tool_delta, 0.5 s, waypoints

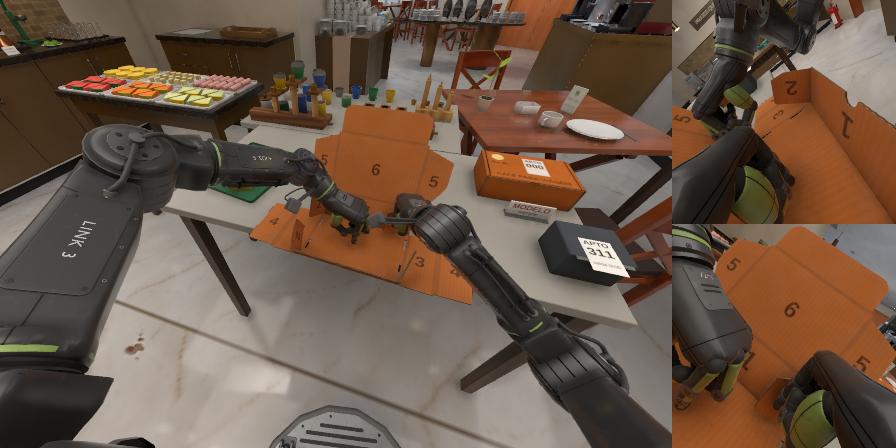R 149 435 435, -7 94 32, 8 -31 95, 0, tips 21 44 80, 17 46 124, 6 43 74, -10 40 66, -23 39 59. L 46 469 414, 15 99 -6, -94 16 29, 0, tips 21 -44 81, 17 -46 124, 6 -44 74, -10 -40 66, -22 -38 60. Base. Head 6 45. Camera 1284, 0 71 71, 100 0 0

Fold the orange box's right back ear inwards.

R504499433499500498500t500500500i500501501m500500500r500500499l500500500 L500504513499500500500t500500500i498493502m500500500r500499500l501499500 E500500
